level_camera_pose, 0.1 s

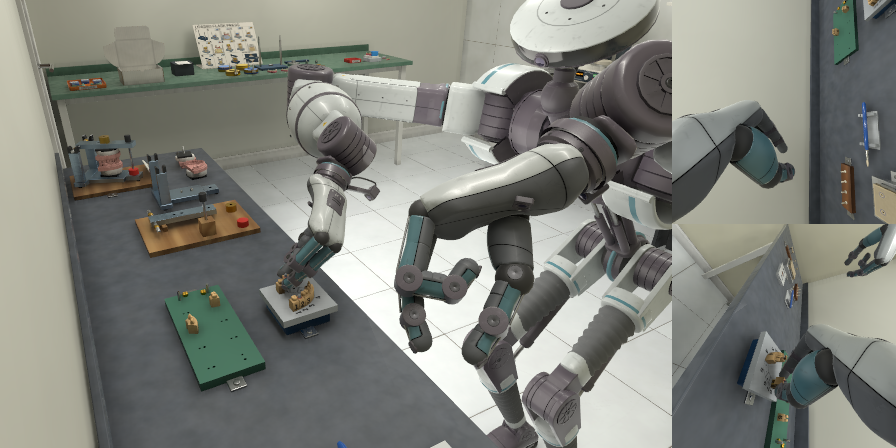R -82 459 743, -64 75 -18, 22 -5 -98, 1, tips 21 43 153, 24 74 155, 9 55 82. L 90 263 333, -25 70 -67, 96 8 -27, 10, tips 21 -36 153, 23 -80 155, 9 -55 93. Base. Camera 527, 0 44 90, 100 0 0
R480615436436575482522495402001t500500500i500500500m500500500 L522566333475570433596508473010t500500500i500500500m500500500 B500500500

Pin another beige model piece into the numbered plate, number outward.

R480616436436575482522495402000t501507498i501493498
